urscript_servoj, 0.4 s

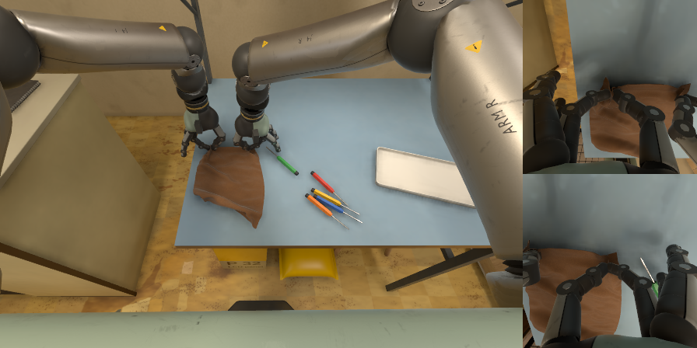R joints 106 -2 -127 75 -52 18 -111, 613 27 29, 13 5 -99, 20 -98 -3, 0, tips 0 -10 143, 23 85 142, 0 1 145, -23 81 144. L joints 104 18 -125 75 -63 24 -121, 616 154 27, -6 -4 -100, 2 -100 4, 0, tips 0 11 143, 23 -77 145, 0 -6 143, -23 -78 145. Torso joints 682. Base. Camera 130 1 577, 57 -1 -82, -1 -100 0
servoj([1.8586, -0.0274, -2.2124, 1.3157, -0.9154, 0.3124, -1.9381]) # right
rq_move(255) # right
set_thumb([0.000, -0.010, 0.143]) # right
set_index([0.023, 0.085, 0.142]) # right
set_middle([0.000, 0.001, 0.145]) # right
set_ring([-0.023, 0.081, 0.144]) # right
servoj([1.8155, 0.3151, -2.1803, 1.3043, -1.1078, 0.4214, -2.1205]) # left
rq_move(255) # left
set_thumb([0.000, 0.011, 0.143]) # left
set_index([0.023, -0.077, 0.145]) # left
set_middle([0.000, -0.006, 0.143]) # left
set_ring([-0.023, -0.078, 0.145]) # left
set_torso([0.682])
set_base([0.000, 0.000, 0.0000])

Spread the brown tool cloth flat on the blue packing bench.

servoj([1.8950, -0.0033, -2.1697, 1.3692, -0.9654, 0.3125, -1.8460]) # right
set_thumb([0.000, 0.007, 0.135]) # right
set_index([0.023, 0.078, 0.145]) # right
set_middle([0.000, -0.025, 0.128]) # right
set_ring([-0.023, 0.077, 0.145]) # right
servoj([1.8605, 0.3503, -2.1597, 1.3813, -1.1393, 0.4206, -2.0958]) # left
set_thumb([0.000, -0.010, 0.131]) # left
set_index([0.023, -0.078, 0.145]) # left
set_middle([0.000, 0.022, 0.125]) # left
set_base([0.000, 0.000, 0.0001])
